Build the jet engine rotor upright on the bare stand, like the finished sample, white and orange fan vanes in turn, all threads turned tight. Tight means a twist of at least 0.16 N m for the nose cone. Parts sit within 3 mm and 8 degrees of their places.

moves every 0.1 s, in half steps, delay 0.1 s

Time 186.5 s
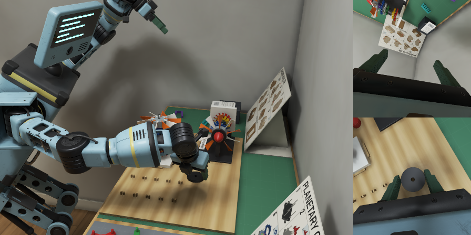C523 R519658502524585547589501454057e431626476 L489562620571570508489500599110e416572665

R476404537500490500500
R474404538500490500500
R471406544500490500500
R468412549500490500500
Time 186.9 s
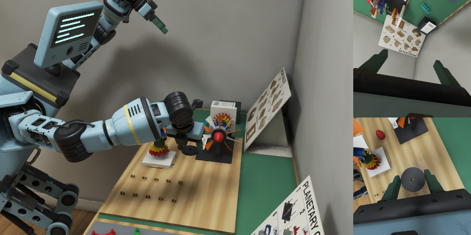C523 R514637510520585549592500461057e431617477 L489562620571570508489500599110e416572665

R465420556500490500500
R464428558500490500500
R467448551500492500500
R473466540502494501500
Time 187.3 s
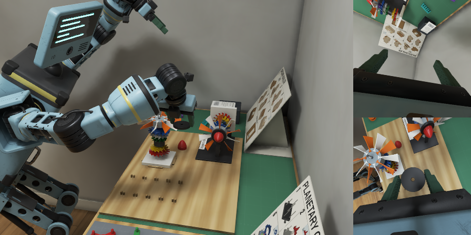C523 R507621522517585550595500468057e431610479 L489562620571570508489500599110e416572665

R480480530502496501500
R484486528500496500500
R473484544500494500500
R458482564500492500500
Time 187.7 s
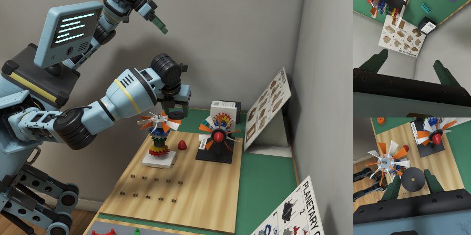C523 R502616529515585550596500471057e431609480 L489562620571570508489500599110e416572665

R448492579500490500500
R446508583502490501500e497500496
R451524574502492501500
R462532557502494501500
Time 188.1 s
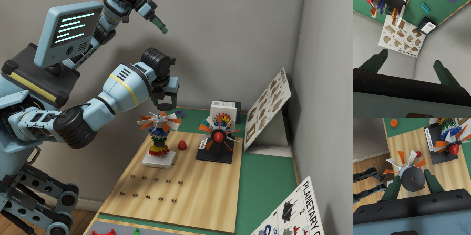C523 R492616546512585551597500477057e431608480 L489562621571570508489500599110e416572665

R478536534
R491530513500498500500
R498518504
R500506500
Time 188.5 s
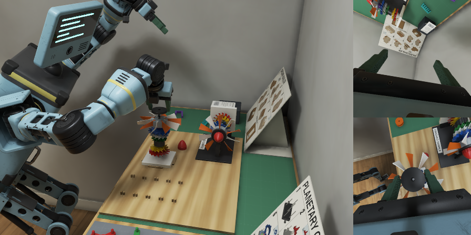C523 R487623552511585552598500480057e431611478 L489562620571570508489500599110e416572665

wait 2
R501502498
R501504498
R500508500
R500510500
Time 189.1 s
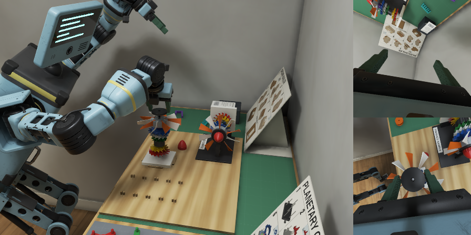C523 R488623552511585552598500480057e430612478 L489562620571570508489500599110e416572665

R500512500
R500512500
R500512500
R500512500
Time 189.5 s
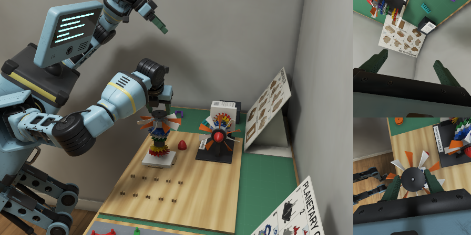C523 R487626552511585552598500480057e430613477 L489562620571570508489500599110e416572665

R500512500
R500512500
R500510500
R500512500
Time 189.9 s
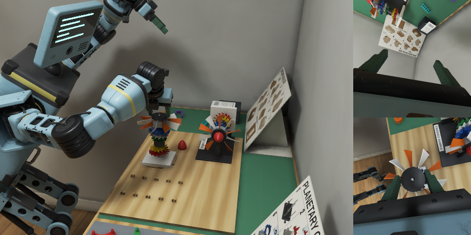C523 R488628552511585552598500480057e430614477 L489562620571570508489500599110e416572665

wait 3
R500508500
R499506502
hold
R499508502
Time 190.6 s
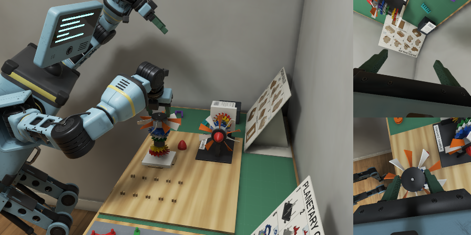C523 R487628552511585552598500479057e430614477 L489562620571570508489500599110e416572665

R499510502
hold
R499512502
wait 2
R499508502
R499506502
R498506504
R498508504
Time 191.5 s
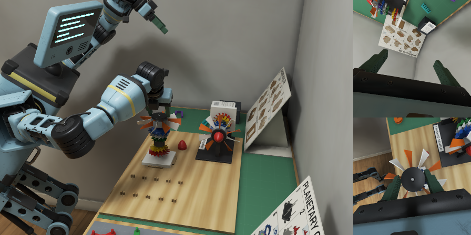C523 R487628552511585552598500479057e430614477 L489562620571570508489500599110e416572665

R499506502
R500504500
hold
hold
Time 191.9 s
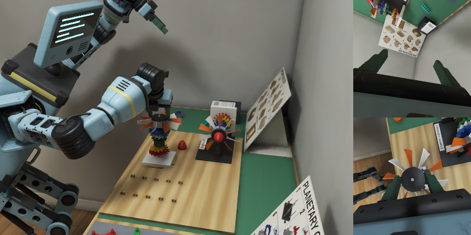C523 R487629552511585552598500480057e430615477 L489562620571570508489500599110e416572665

hold
R500500500500500500515
hold
hold
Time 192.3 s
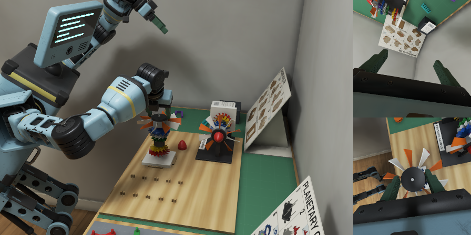C523 R487629552511585552598500480072e430615477 L489562620571570508489500599110e416572665

hold
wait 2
R499488497500508500500
R501476494500520500500
R499458488500536500500
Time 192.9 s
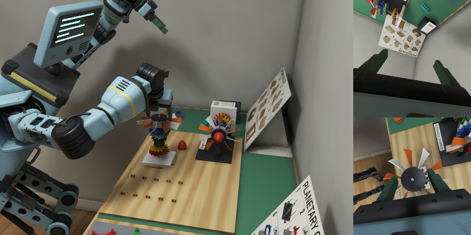C523 R487629552512585551597500478072e430614476 L489562620571570508489500599110e416572665

R497448485500550500486
R479450496500556500500e474464485
R459462510500560500500
R443468520500566500500
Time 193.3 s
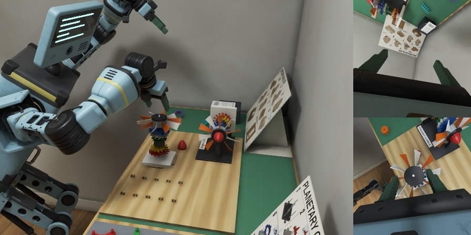C523 R486619550528585545585500447058e426608474 L489562620571570508489500599110e416572665

R434470524499572502500
R432474528501574503500e510460528
R437482531502574501500
R449494534500572500500
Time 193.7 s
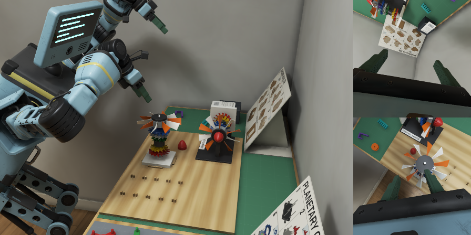C523 R471612556548585522542500409058e426597479 L489562620571570508489500599110e416572665

R461504536499568502500
R476512533501554503500
R490516524502538501500
R498516517502526501500
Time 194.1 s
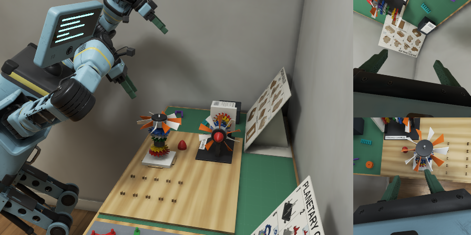C523 R463613563553585499499500400058e430589491 L489562621571570508489500599110e416572665

R501516516500522500500
R509530522499536502500
R518546527499552502500e523484566
R525562526500564500500e523484574
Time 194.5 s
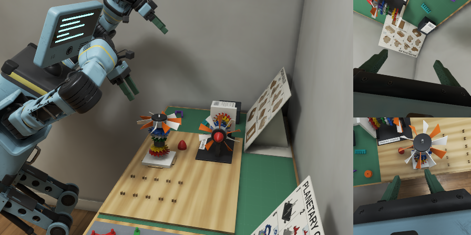C523 R464617566552585489479500402058e433587498 L489562620571570508489500599110e416572665

R530568520500570500500e527496579
R537570516500574500500
R540574514502574501500
R541576512500574500500e528528573
